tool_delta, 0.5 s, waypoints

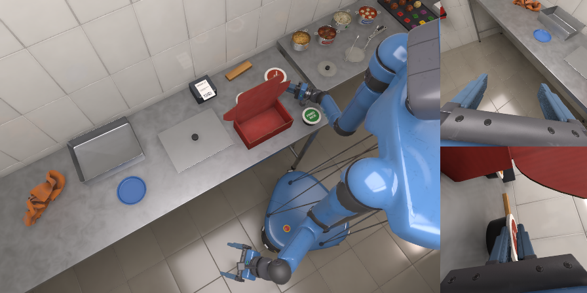R 319 1431 961, -91 6 41, -4 -100 6, 16. L 4 1215 53, -74 64 20, 26 0 97, 94. Base. Camera 1496, -2 92 39, 100 2 0

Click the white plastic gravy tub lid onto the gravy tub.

R488534505517497522496 L500500500 B500500500
